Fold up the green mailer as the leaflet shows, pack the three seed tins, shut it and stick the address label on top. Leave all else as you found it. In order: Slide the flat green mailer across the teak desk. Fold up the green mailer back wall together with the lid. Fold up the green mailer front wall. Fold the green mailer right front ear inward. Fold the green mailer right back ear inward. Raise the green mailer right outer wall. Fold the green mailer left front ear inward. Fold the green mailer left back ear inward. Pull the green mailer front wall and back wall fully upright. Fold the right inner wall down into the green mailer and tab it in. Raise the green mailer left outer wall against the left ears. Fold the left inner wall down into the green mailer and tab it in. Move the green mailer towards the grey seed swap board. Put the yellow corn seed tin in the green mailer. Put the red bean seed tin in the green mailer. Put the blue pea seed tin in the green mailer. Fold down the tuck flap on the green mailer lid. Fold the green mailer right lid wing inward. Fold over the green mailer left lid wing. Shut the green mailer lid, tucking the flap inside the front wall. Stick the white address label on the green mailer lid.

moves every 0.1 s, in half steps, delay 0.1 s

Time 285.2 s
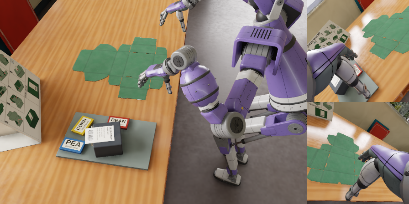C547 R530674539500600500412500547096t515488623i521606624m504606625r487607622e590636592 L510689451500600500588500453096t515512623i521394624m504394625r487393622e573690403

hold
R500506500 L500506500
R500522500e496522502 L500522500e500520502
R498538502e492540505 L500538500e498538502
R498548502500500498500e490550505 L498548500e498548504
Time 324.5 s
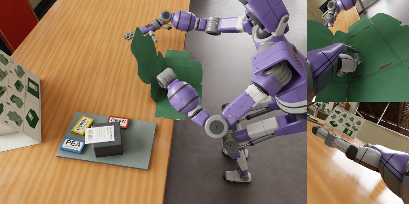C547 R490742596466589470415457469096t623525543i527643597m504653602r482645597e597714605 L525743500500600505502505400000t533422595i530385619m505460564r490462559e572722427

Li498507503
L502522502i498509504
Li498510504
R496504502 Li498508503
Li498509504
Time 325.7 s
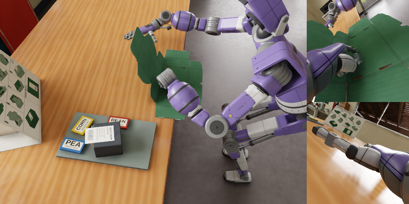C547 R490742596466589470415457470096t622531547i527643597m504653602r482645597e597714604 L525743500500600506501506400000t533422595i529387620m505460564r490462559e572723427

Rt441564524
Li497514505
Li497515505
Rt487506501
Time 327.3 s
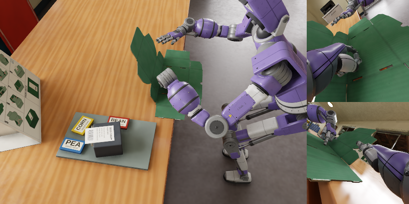C547 R533741581456571446450430449029t556604574i527643597m504653602r483645597e635729610 L525743501500600506501506400000t533422595i529389620m505460564r490462559e572723427

R590514451493476509500t501499500e561510487
R588518447494476506500t501500500e559510485 Li496519505
R588520443496478504500e557508483 Li496520505
R584522441496480502500e555506484
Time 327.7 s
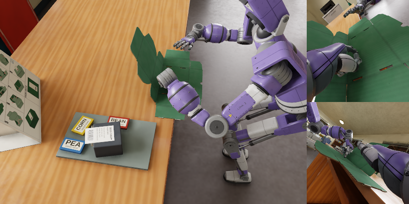C547 R553744570461566436466424444030t556604574i527643597m504653602r483645597e649732607 L525743501500600506501506400000t533422595i529389620m505460564r490462559e572723427

R583524439496478500500
R581524439498480498500 Li497520506
R581528439500480498500t501500500 Li497521506
R579532440500484500500
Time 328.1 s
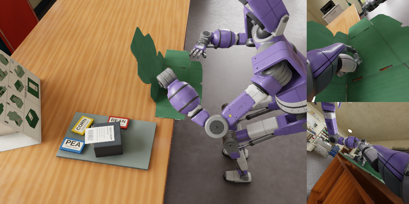C547 R574749554471564429476423441029t556604574i527643597m504653602r483645597e665733601 L525743501500600506501506400000t533422595i529389621m505460564r490462559e572723427

R572544442502490500500t499500500e550496476
R566558441504496498500t497501500
R550574446508506495500 Li496521505
R533580455510514495500t499500500 Li496522505
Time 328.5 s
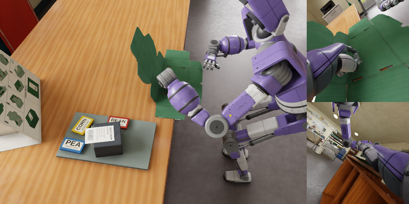C547 R590760541475566429478425438029t555604574i527643597m504653602r483645597e676733594 L525743501500600506501506400000t533422595i529389621m505460564r490462559e572722427

R496550478508510497500
R464516499 Li497522505
R446502508
R450496508
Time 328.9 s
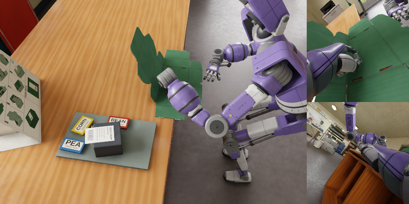C547 R587769538472569434474428436029t555604574i527643597m504653602r483645597e673737591 L525743501500600506501506400000t533422595i529390621m505460564r490462559e572723427

R470482504502500498500
R490468503504500498500
R496462506508500497500e499478534
R497462508512498495500m499501499e495472543
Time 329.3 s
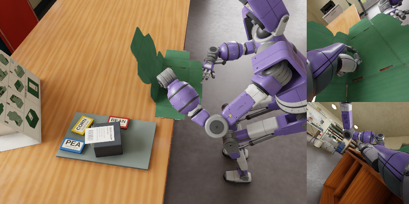C547 R582764539473571435473430434029t555604574i527643597m505653603r483643599e670735596 L525743501500600506501506400000t533422595i529390621m505460564r490462559e572723427

R495462510514498495500e489472541 Li497522505
R491460513516498495500r500503496e483472541
R487460513518496495500r499504496e475472542
R485462513518496495500r499504495
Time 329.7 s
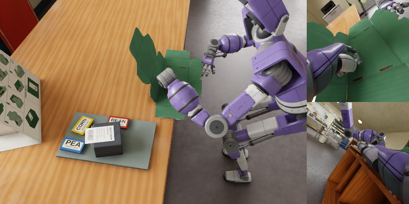C547 R581757542478580443471439426030t555604574i527643597m504654602r483642600e666729605 L525743501500600507501507400000t533422595i529390621m505460564r490462559e572723427

R483464511516498495500r499505495
R479466512516498495500r499504495 Li496522505
R475468514516498495500r498505494
R475472512516498495500r497504495
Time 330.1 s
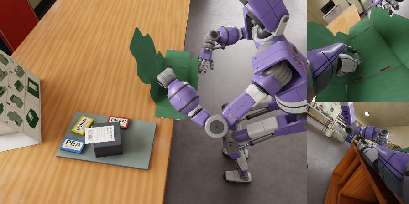C547 R579751544483586453470450419030t555604574i527643597m504654602r485643600e660724611 L525743501500600506502506400000t533422595i529390621m505460564r490462559e572723427

R483482507510500497500r496505494
Rr495505494
Rr495505493
Rr494504495
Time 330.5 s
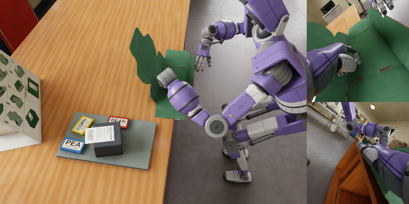C547 R576747546485591460470458415030t555604574i527643597m504654602r485645598e654721616 L525743501500600506501506400000t533422595i528390621m505460564r490462559e572723427

R494500502r494501498
R484492505506500496500r494500499 Li497523505
R471484510513500493500r493504493
R465484515517500493500r492505492
